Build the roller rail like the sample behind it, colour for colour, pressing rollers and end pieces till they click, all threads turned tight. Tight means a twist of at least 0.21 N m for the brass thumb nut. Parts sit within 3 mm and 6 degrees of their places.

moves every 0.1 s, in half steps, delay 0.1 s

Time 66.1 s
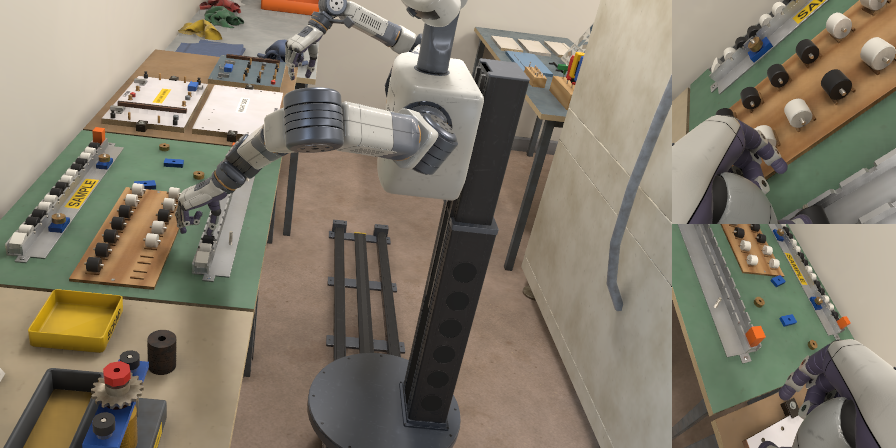C529 R491648739500600500423500437025t515519624i515575625m506543574r490540566l479539559e583629767 L446693579501600500600499499031t521485625i515421625m506456574r490460566l478461560e503598515

L504430501t495500499
L502452500t493497499
L498478498
hold
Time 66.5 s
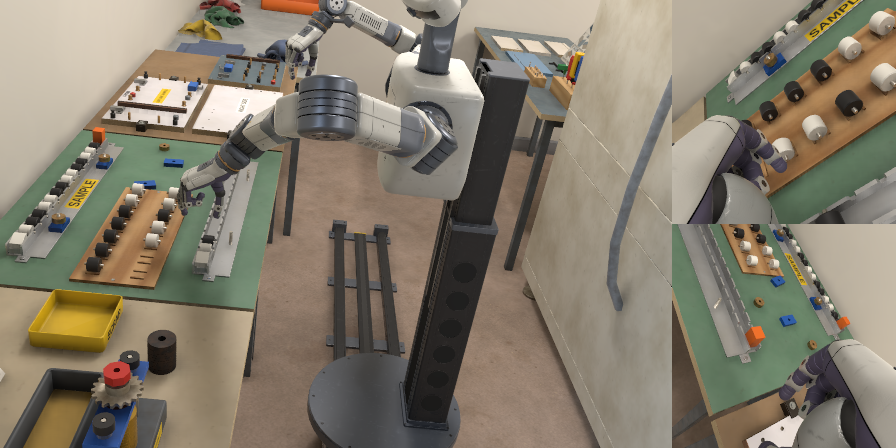C529 R491648739500600500423500437025t515519624i515575625m506543574r490540566l479539559e583629767 L446680579500600500600500499034t516487625i515421625m506456574r490460566l478461560e507592514

Lt499499500
Lt500499500
L495496495496502502500
L476480473489512511500
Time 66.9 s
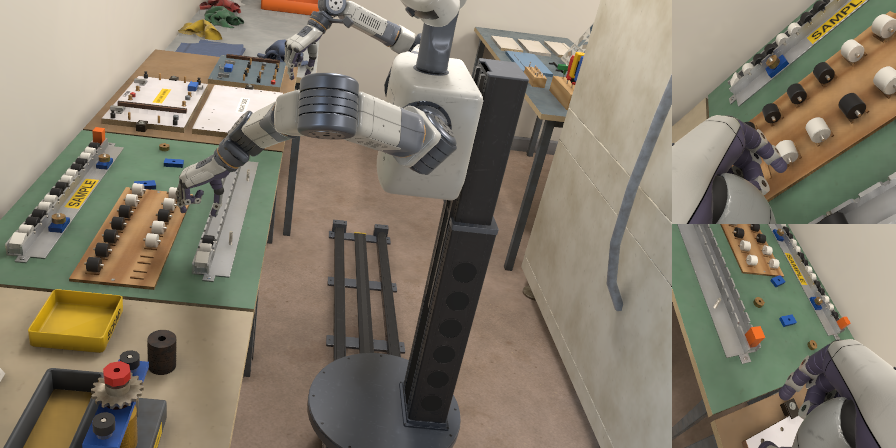C529 R491648739500600500423500437025t515519624i515575625m506543574r490540566l479539559e583629767 L446680579500600500600500499032t515486625i515421625m506456574r490460566l478461560e507592514

L457464451484520520500
L450452438479524525500
L453450431475524527500
L455446429471524528500
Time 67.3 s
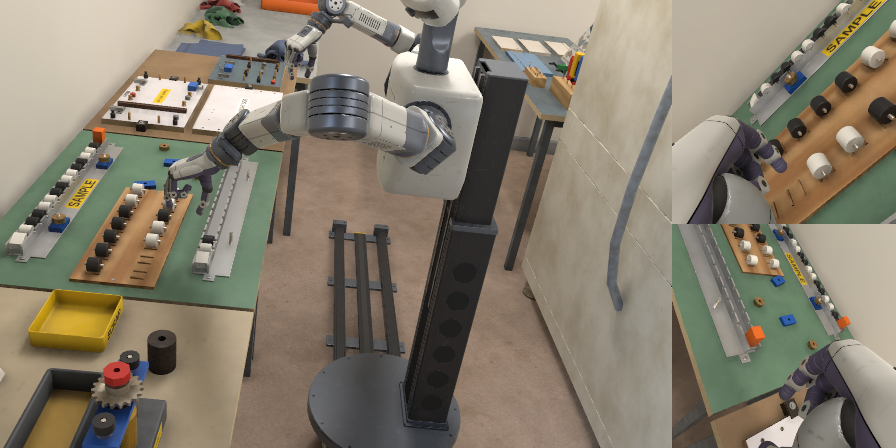C529 R491648739500600500423500437025t515519624i515575625m506543574r490540566l479539559e583629767 L437672569485598489598513485032t515486624i515421625m506456574r490460566l478461560e514590509

L456444425469524528500
L459440421465526529500
L463438414461526529500
L468436409455526530500
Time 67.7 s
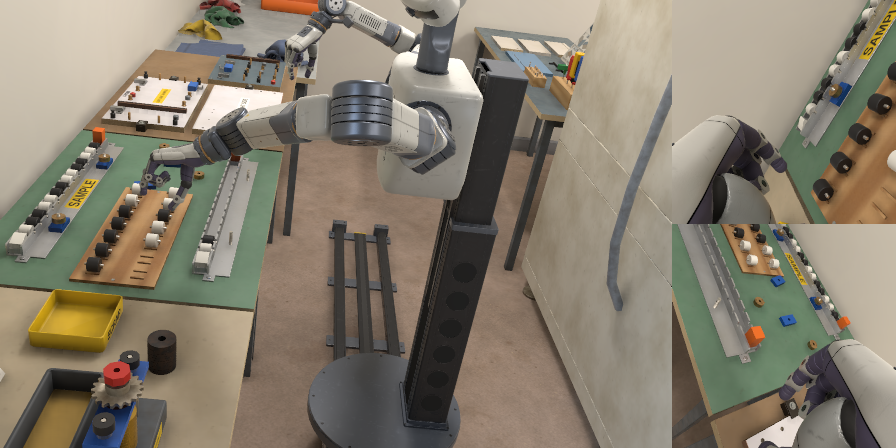C529 R491648739500600500423500437025t515519624i515575625m506543574r490540566l479539559e583629767 L427660552462588473589527463032t515486624i515421625m506456574r490460566l478461560e524591503

L472434407451526528500
L477434404445526529500
L483432399439526530500
L490436394431526529500
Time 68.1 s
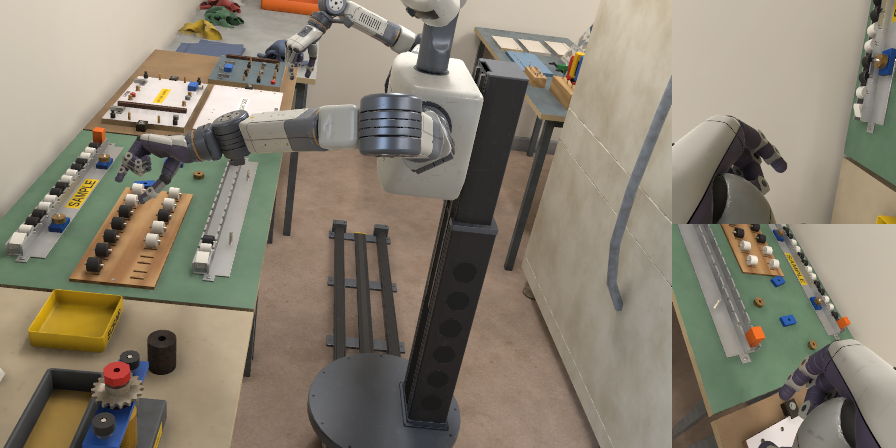C529 R491648739500600500423500437025t515519624i515575625m506543574r490540566l479539559e583629767 L421645532439564454574526437032t515486624i515421625m506456574r490460566l478461560e536593497

L496438392421526528500
L502446391411528528500
L507456398404528524500
L511472412398528523500
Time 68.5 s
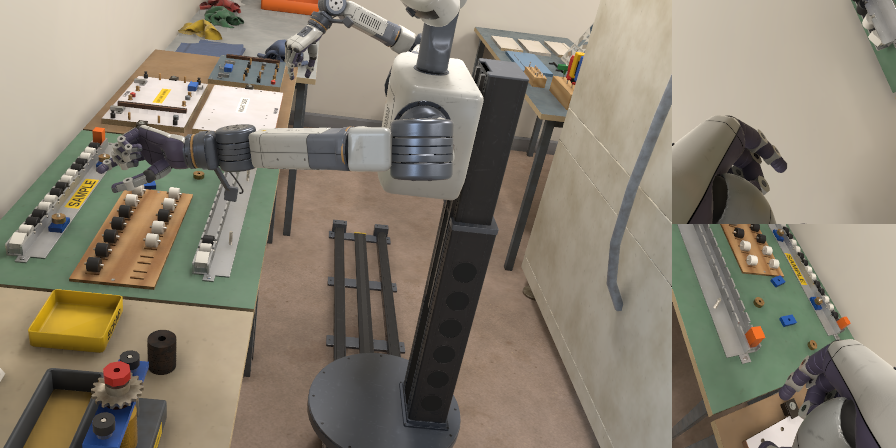C529 R491648739500600500423500437025t515519624i515575625m506543574r490540566l479539559e583629767 L419631510419519444556496417032t515486624i515421625m506456574r490460566l478461560e548601491

L509488430396528522500
L506508453395528518500
L502522471395528516500
L496536497395530514500
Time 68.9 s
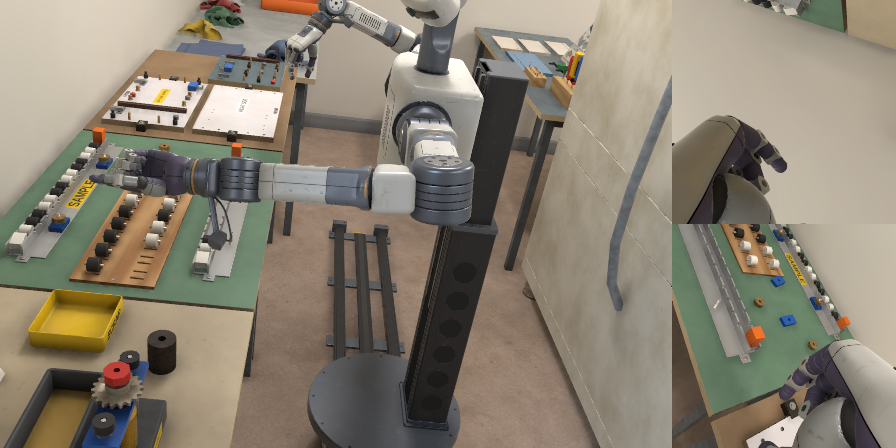C529 R491648739500600500423500437025t515519624i515575625m506543574r490540566l479539559e583629767 L420628498410472466544445429032t515486624i515421625m506456574r490460566l478461560e555618487

L488548518395532514500
L485558536397534513500e480588505
L478566551397538513500e467586510
L474570566401542511500e460586517
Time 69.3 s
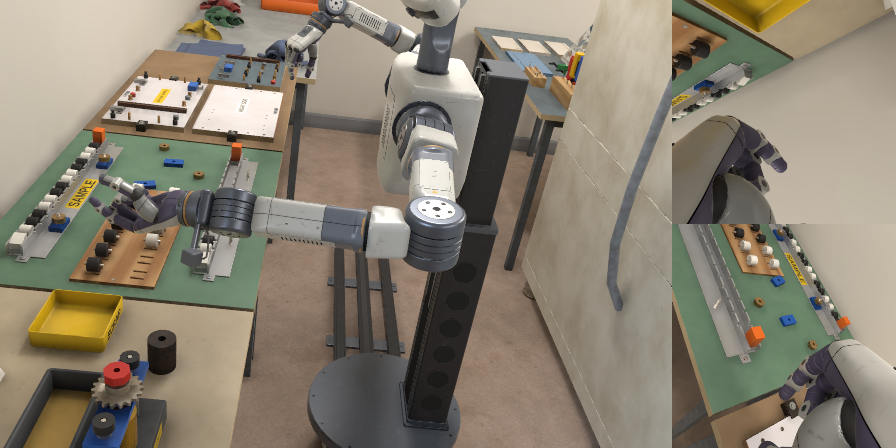C529 R491648739500600500423500437025t515519624i515575625m506543574r490540566l479539559e583629767 L418638504412455517540412474032t515486624i515421625m506456574r490460566l478461560e551636488

L474576576403544511500e450580523
L474576582405546512500e447566525
L473572584405550514500e441552528
L475570584407550514500
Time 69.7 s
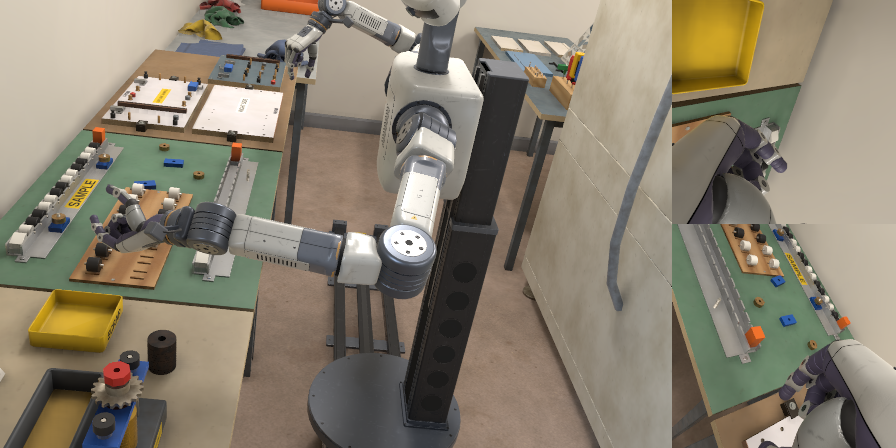C529 R491648739500600500423500437025t515519624i515575625m506543574r490540566l479539559e583629767 L414654522430478568548415522032t515486624i515421625m506456574r490460566l478461560e540651493

L476566580411550514500
L478564576413552513500
L478556565415552513500
L479550557419552513500
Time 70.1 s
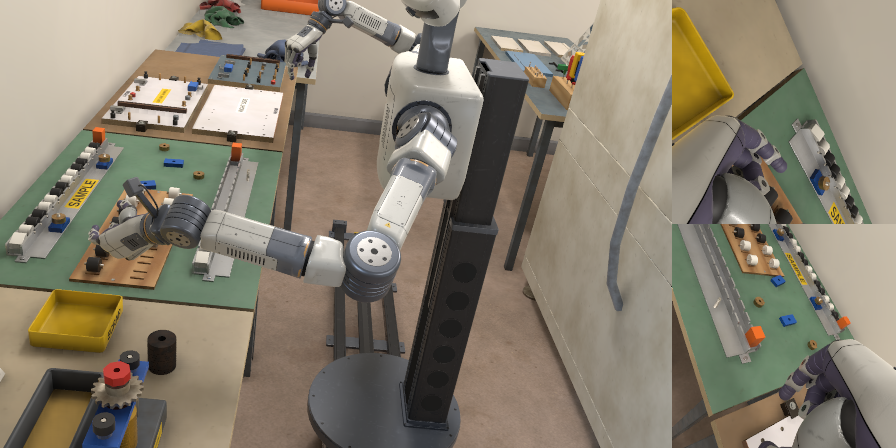C529 R491648739500600500423500437025t515519624i515575625m506543574r490540566l479539559e583629767 L410669539461523589569444546032t515486624i515421625m506456574r490460566l478461560e527656500

L480544549421552510500
L479536539421550510500
L480526529423548510500
L480518519427546510500
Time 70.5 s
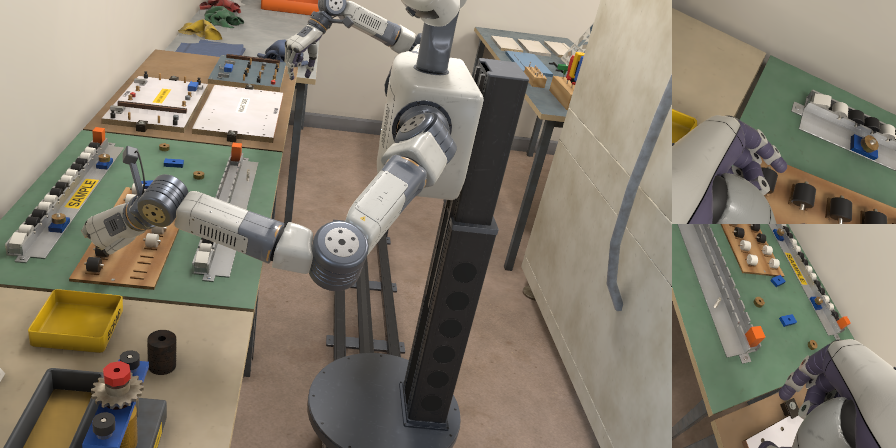C529 R491648739500600500423500437025t515519624i515575625m506543574r490540566l479539559e583629767 L407680548487568572589476539032t515486624i515421625m506456574r490460566l478461560e514654506

L479510511428544507500
L478500503430542505500
L475492497432540505500
L477484491434536505500
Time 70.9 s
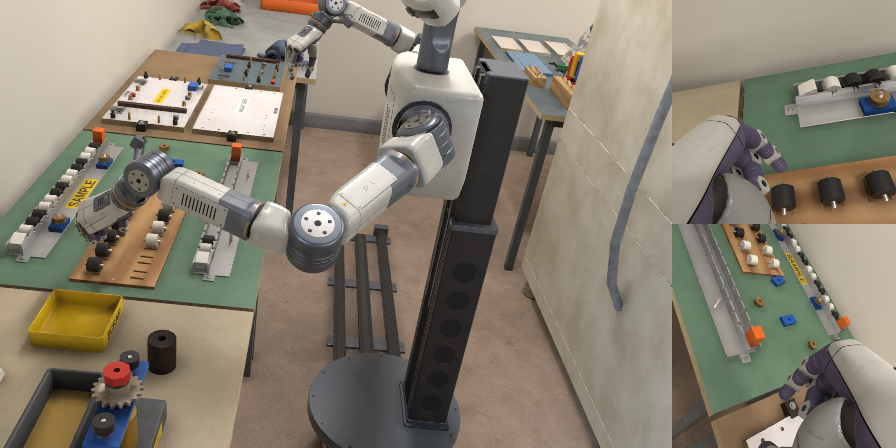C529 R491648739500600500423500437025t515519624i515575625m506543574r490540566l479539559e583629767 L403682548499595532599495516032t515486624i515421625m506456574r490460566l478461560e504649512

L478480489444530503500
L489486491466518500500
L496496497
hold
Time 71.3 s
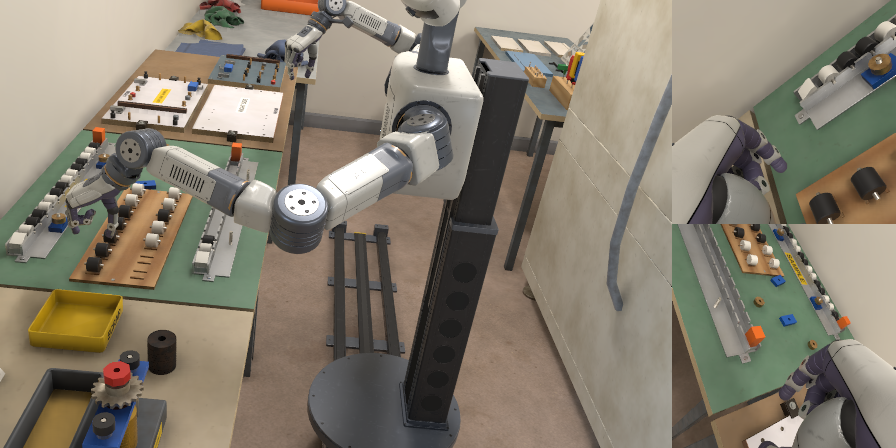C529 R491648739500600500423500437025t515519624i515575625m506543574r490540566l479539559e583629767 L399680545501600499600499499032t515486624i515421625m506456574r490460566l478461560e500645515

hold
L500520502
L502542502
L502552500
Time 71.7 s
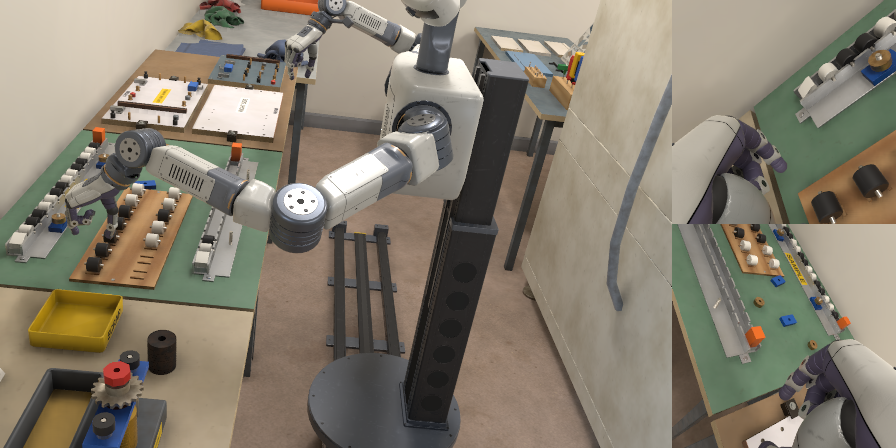C529 R491648739500600500423500437025t515519624i515575625m506543574r490540566l479539559e583629767 L399682545500600499600500499032t515486624i515421625m506456574r490460566l478461560e500646515

L500544498
L500536500
L500528502
L500516500
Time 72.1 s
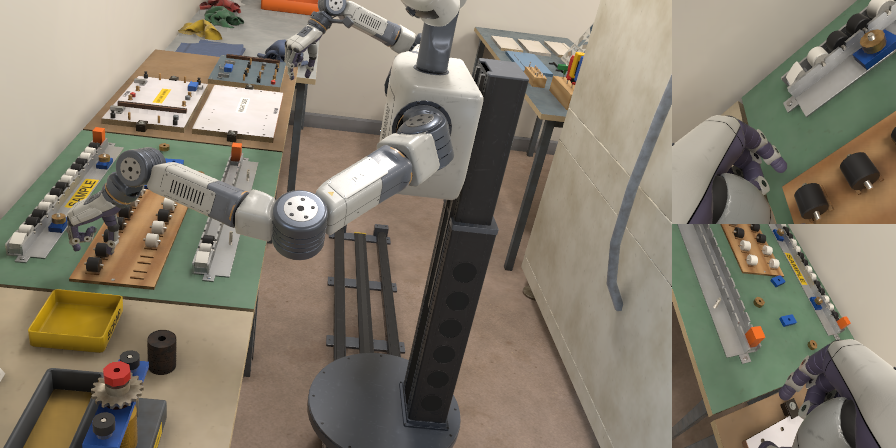C529 R491648739500600500423500437025t515519624i515575625m506543574r490540566l479539559e583629767 L399691545501600500600499499032t515486624i515421625m506456574r490460566l478461560e501649516

hold
hold
hold
L500514500t500495500i500505500
L500524500500498502500
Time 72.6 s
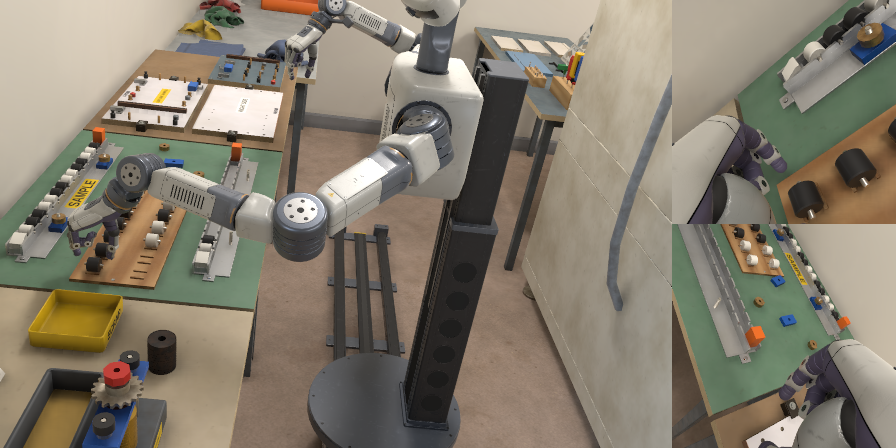C529 R491648739500600500423500437025t515519624i515575625m506543574r490540566l479539559e583629767 L399692545500600500600500499032t515486624i515421625m506456574r490460566l478461560e501650516

L500524500
L500510500t500496500i500504500
L500504500t500496500i500504500
Lt500496500i500504500
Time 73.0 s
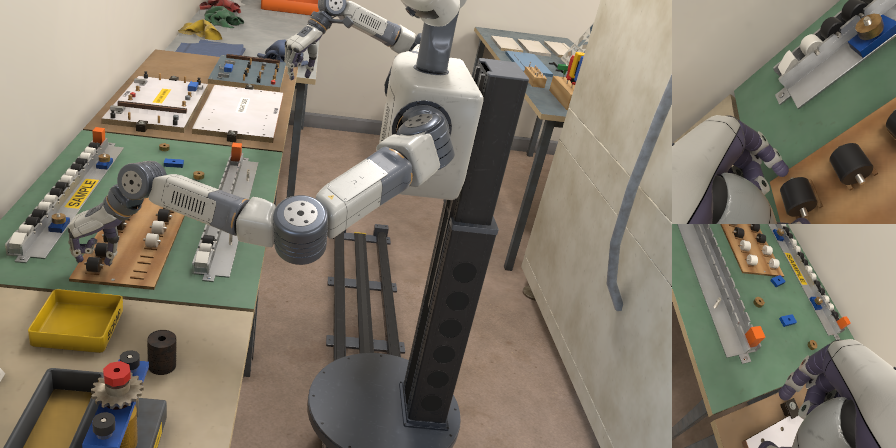C529 R491648739500600500423500437025t515519624i515575625m506543574r490540566l479539559e583629767 L399696545500600500600500500024t515480625i515427625m506456574r490460566l478461560e502651516

L500500500t500496500i500504500
Lt500496500i500504500
Lt500495500i500504500
Lt500495500i500504500
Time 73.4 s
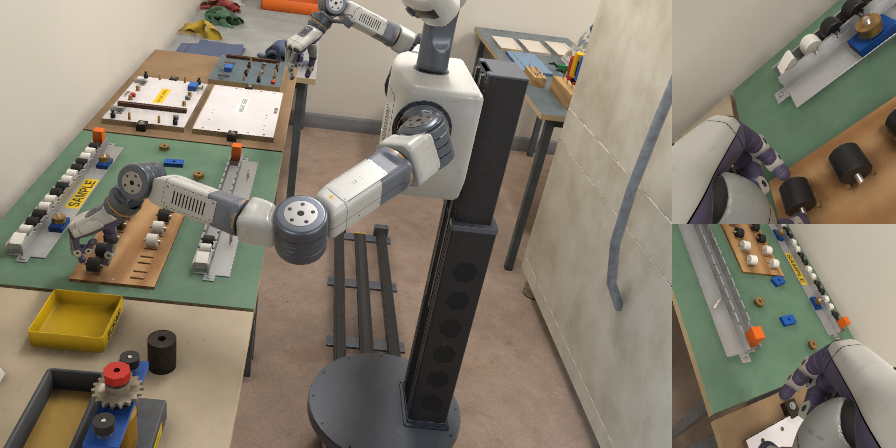C529 R491648739500600500423500437025t515519624i515575625m506543574r490540566l479539559e583629767 L399696545500600500600500500017t515476625i515431625m506456574r490460566l478461560e502651516

Lt500495500i500504500
Lt500495500i500504500
Lt499495500i500504500
Lt500497499i500502499
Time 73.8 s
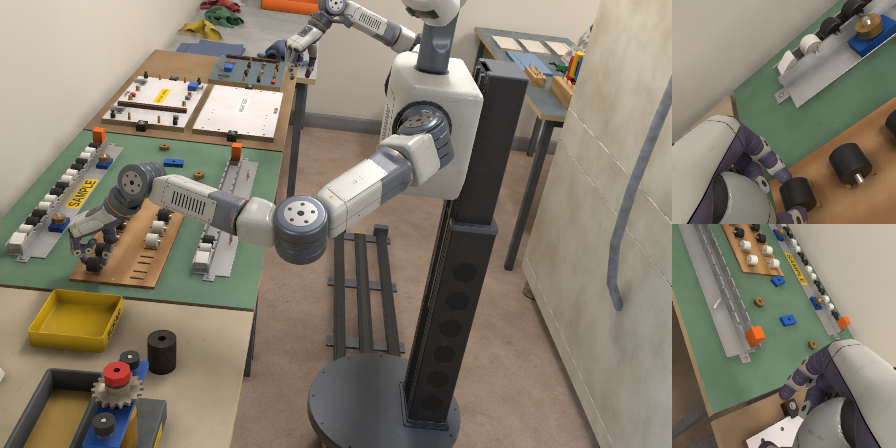C529 R491648739500600500423500437025t515519624i515575625m506543574r490540566l479539559e583629767 L399696545500600500600500500011t515471625i515434625m506456574r490460566l478461560e502651516

Lt500492498i501508498m500500498r500500498l501499498
Lt501487496i502513496m500500497r500500497
Lt501486496i502514496l501500497
L502488502t501485496i502514496m500500497r500500497l501500497
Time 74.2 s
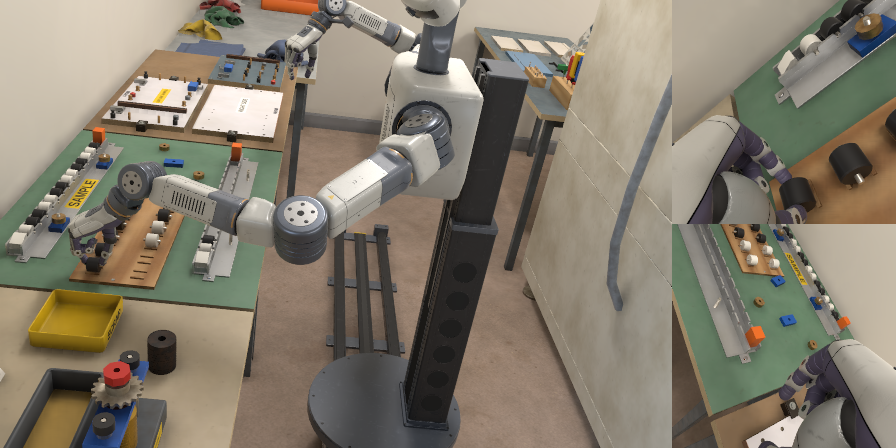C529 R491648739500600500423500437025t515519624i515575625m506543574r490540566l479539559e583629767 L399696545500600500600500500009t515470624i515435625m507456572r490460564l479460558e502651516

L504468503m500500497r500500497
L520456518m500500497r500500497l500500498
L548462540t502486496m500500497r500500497l500500498
L570478557
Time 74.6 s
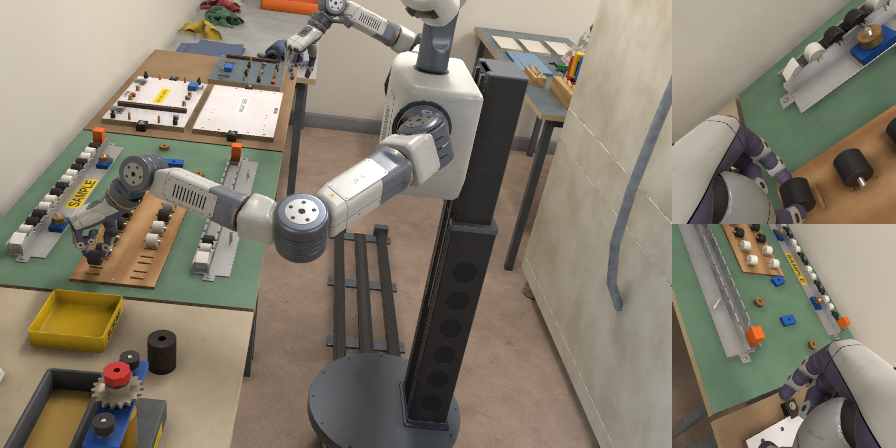C529 R491648739500600500423500437025t515519624i515575625m506543574r490540566l479539559e583629767 L402690547499600500600501500008t515469624i515435625m507456569r490460561l479461555e503649513

L579492564m500500497r500499497l500499498
L581498568
L581502568m500500497l500499498
L582500570m500500497r499499498l500499498e517514492
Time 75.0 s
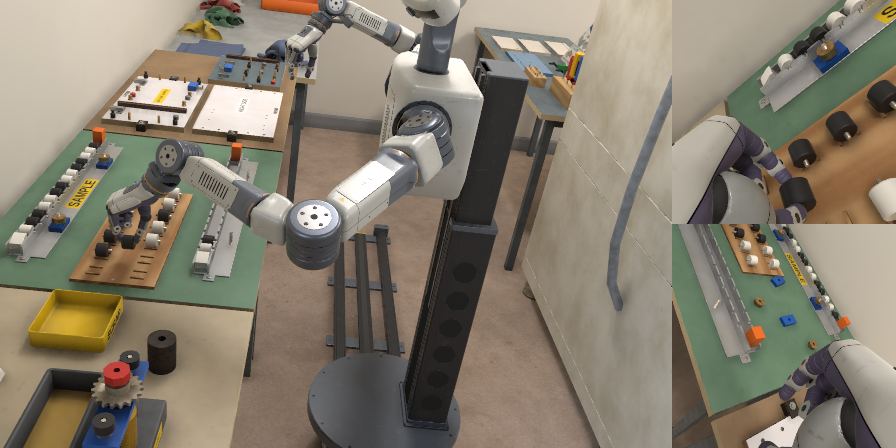C529 R491648739500600500423500437025t515519624i515575625m506543574r490540566l479539559e583629767 L418688560499600500600501500008t515469624i515435625m507456566r490459558l479460553e509650509

L581500568
L581500568
L581502566m500499499r500498499
L579502568
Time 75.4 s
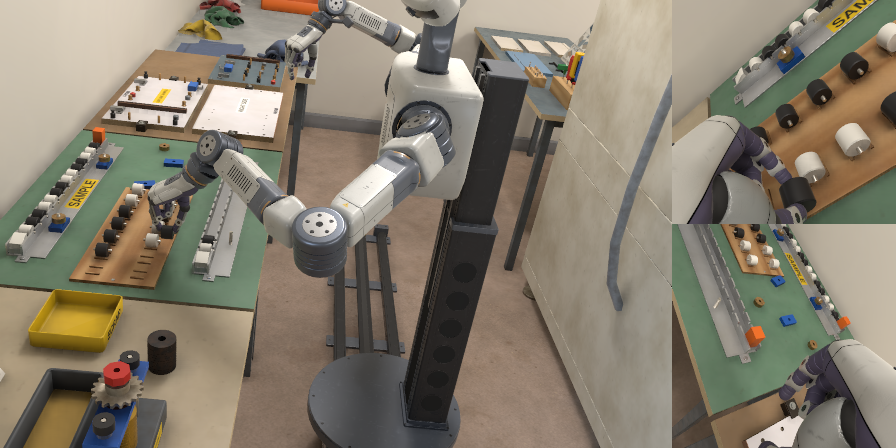C529 R491648739500600500423500437025t515519624i515575625m506543574r490540566l479539559e583629767 L435688574499600500600501500008t515469624i515435625m507456563r490459556l478459551e511653508

L579500568
L566506556
L545516538
L522518517
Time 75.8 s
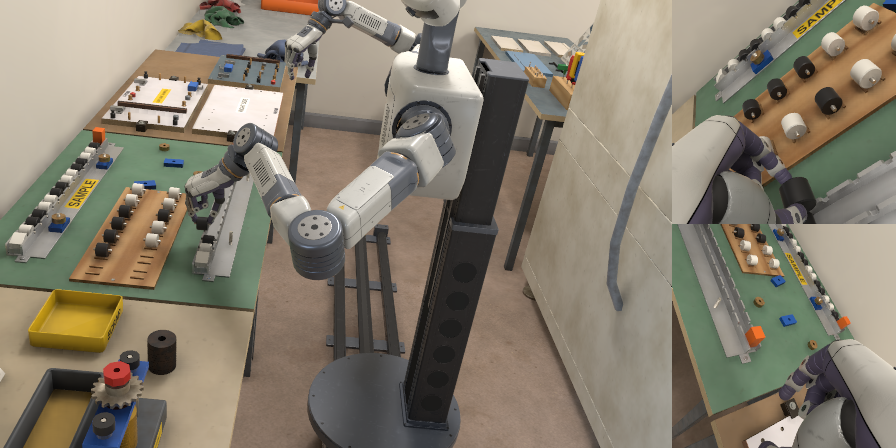C529 R491648739500600500423500437025t515519624i515575625m506543574r490540566l479539559e583629767 L450689586499600500600501500009t515469624i515435625m507455563r490457556l478459551e509656511

L507510507
hold
hold
hold
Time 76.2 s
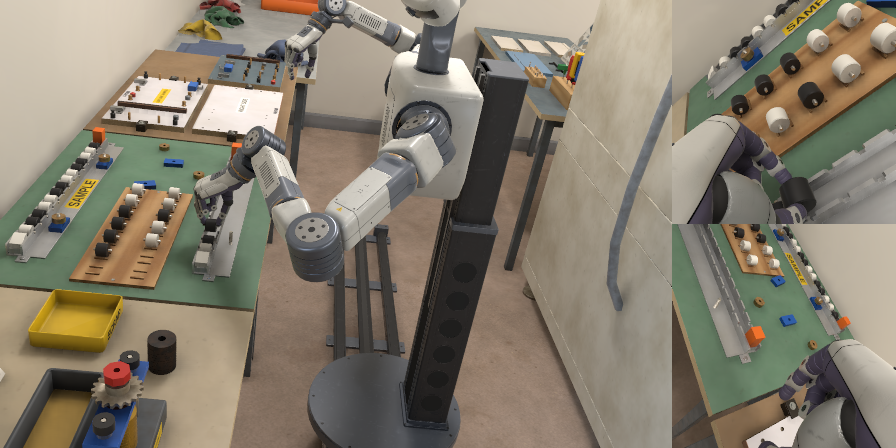C529 R491648739500600500423500437025t515519624i515575625m506543574r490540566l479539559e583629767 L452691588500600500600500500009t515469624i515435625m507455563r490457556l478459551e509657512

L500506498
L502514498
L502520500
L500522500
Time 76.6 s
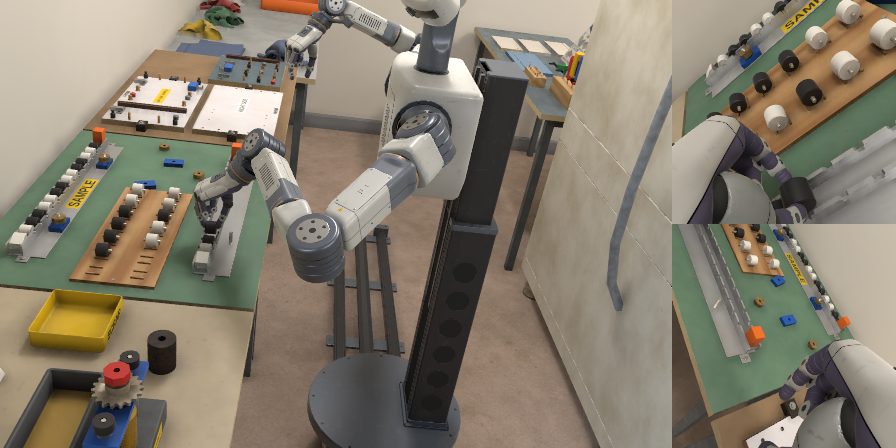C529 R491648739500600500423500437025t515519624i515575625m506543574r490540566l479539559e583629767 L452693588500600500600500500009t515469624i515435625m507455563r490457556l478459551e510657511

L500520500
L500516500
L500508500
hold
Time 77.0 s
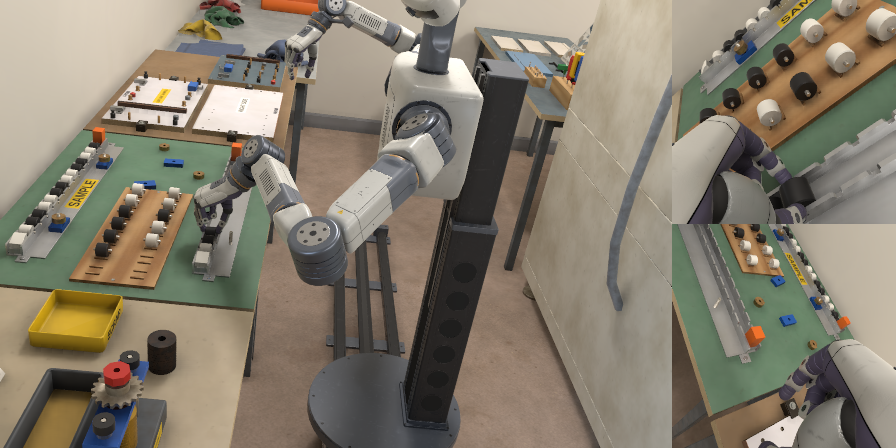C529 R491648739500600500423500437025t515519624i515575625m506543574r490540566l479539559e583629767 L452696588500600500600500500009t516469624i515435625m507455563r490457556l478459551e510658512

L500502500
hold
Lt501490497i502511497
L500500500t500497499i500504499
L500496500t500501500i500499500
L498486500t500503500i500497500
L492474499t500505500i500495500
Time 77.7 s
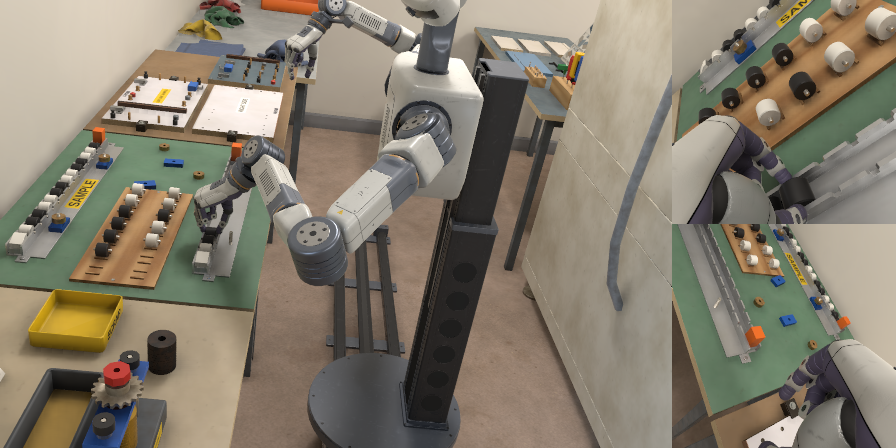C529 R491648739500600500423500437025t515519624i515575625m506543574r490540566l479539559e583629767 L452696588500600500600500500011t515471625i515434625m507455563r490457556l478459551e510658512

L484474500t500508500i500493500m500501505r500502504l500500503
L476482499t500506500i500496500m500502507r500501504l500501503
L474494499m499501508r500502507l501502506
L474504499500502500500i500501500m499500506r500500504
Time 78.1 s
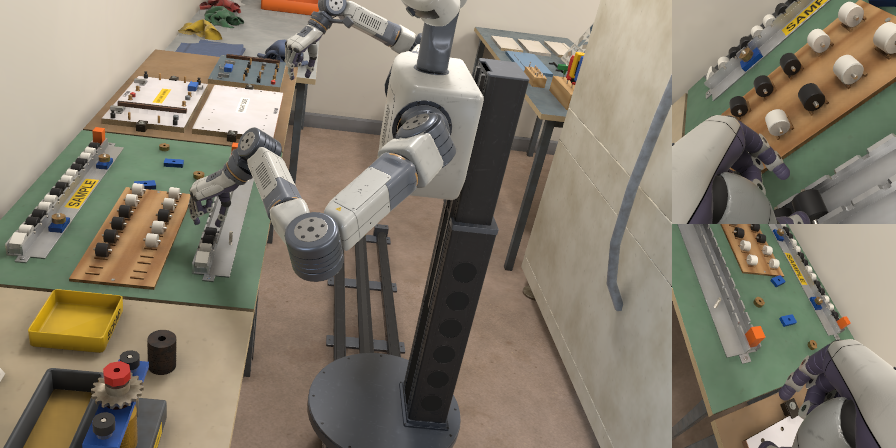C529 R491648739500600500423500437025t515519624i515575625m506543574r490540566l479539559e583629767 L448691588500600500600500500020t515478625i515428625m507457568r490458559l478459554e508656513

L486510500m500500505r500500504l500500503
L496512501m500500502r500500502l500500502
L502520500m500500502r500500502l500500502
L502526500
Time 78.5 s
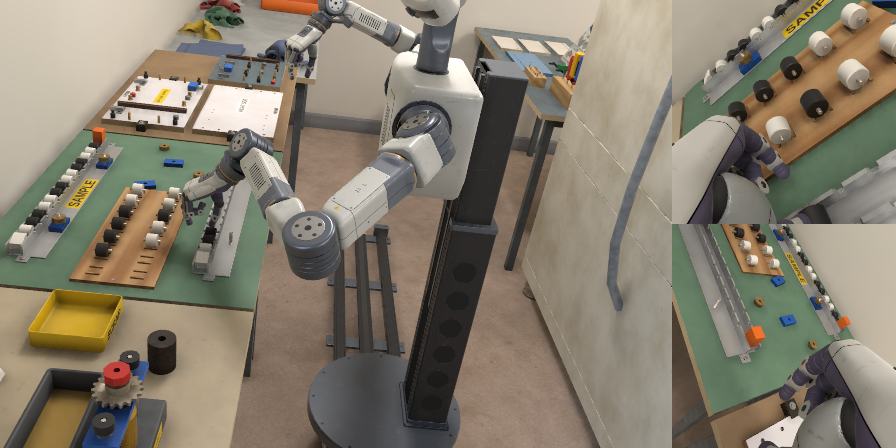C529 R491648739500600500423500437025t515519624i515575625m506543574r490540566l479539559e583629767 L446693588500600500600500499020t516478624i515428625m506457573r490459564l478460558e508657513

L502534498t499499500r500501501
L500542498r500501501
L499544496
Lr500500501
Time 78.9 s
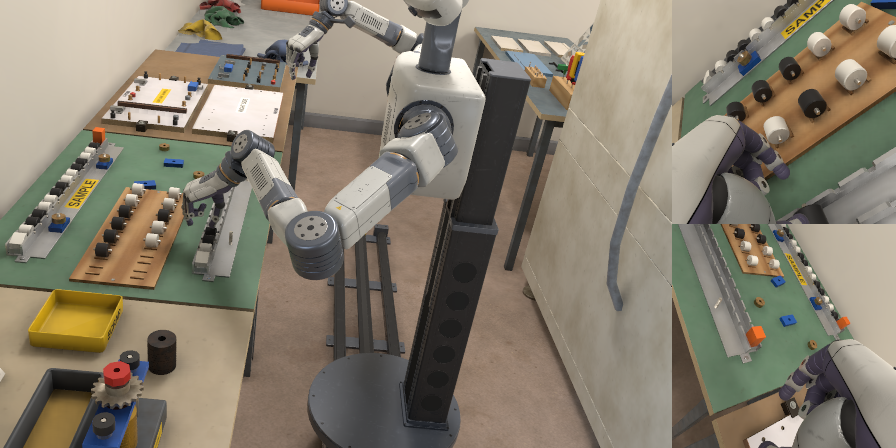C529 R492648739500600500423500437025t515519624i515575625m506543574r490540566l479539559e583629767 L446693589499600500600501499020t514478624i515429625m506457574r490460565l478461559e507657513

Lt501500501
hold
L499538494t502508502i500493500
L499522494t502510502i500492500
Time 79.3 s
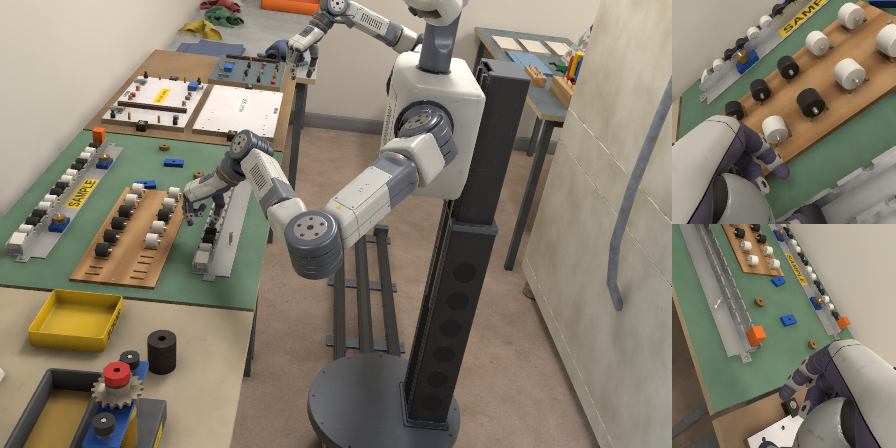C529 R492648739500600500423500437025t515519624i515575625m506543574r490540566l479539559e583629767 L446693589500600500600500499020t514477623i515428625m506457574r490460566l478461559e507657513

L499500494t502512502
L500468498t501513502
L502436500t500512501
L502428502t499501499e486480504
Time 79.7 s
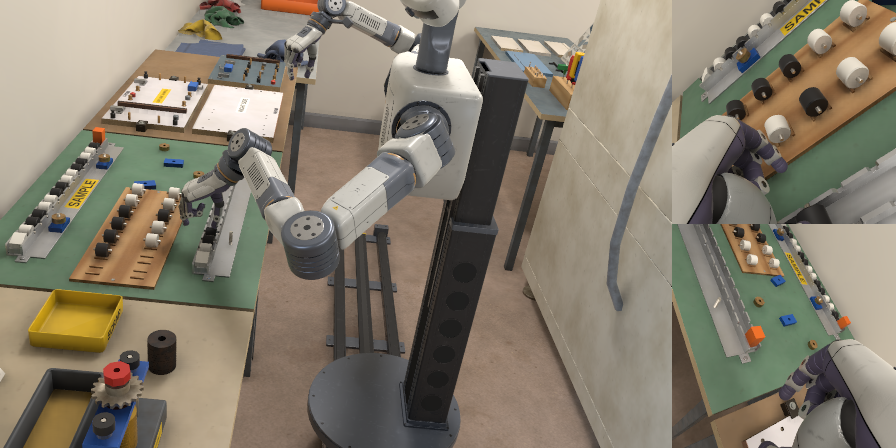C529 R490648739500600500423500437025t515519624i515575625m506543574r490540566l479539559e583629767 L446690588501600500600499499035t516489626i515421625m506457574r490459566l478461559e506655513

L502446502t499496499
L500474500
hold
hold
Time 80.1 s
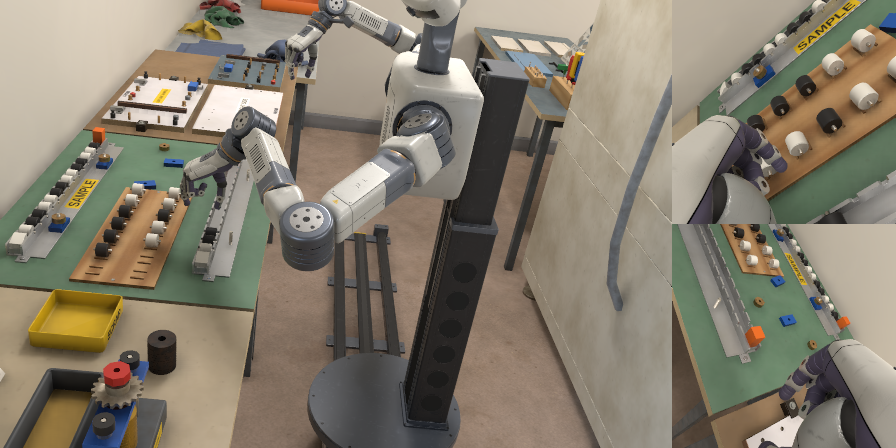C529 R491648739500600500423500437025t515519624i515575625m506543574r490540566l479539559e583629767 L446680588500600500600500499033t515487625i515421625m506457574r490459566l478461559e505653514

hold
hold
Le497476492
Le494454487
